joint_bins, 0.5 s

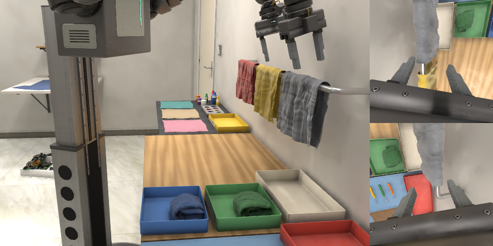R joints 106 7 -107 58 -70 12 21, 710 -111 472, 29 10 -95, 80 52 29, 65. L joints 111 8 -108 81 -69 9 83, 632 63 473, 27 -8 -96, -95 -17 -26, 66. Torso joints 941. Base. Camera 631 -1025 537, -27 92 -28, 96 28 1

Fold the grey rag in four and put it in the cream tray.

126 111 123 91 123 146 136 150 133 121 115 120 132 129 163 152 128 128 128 128
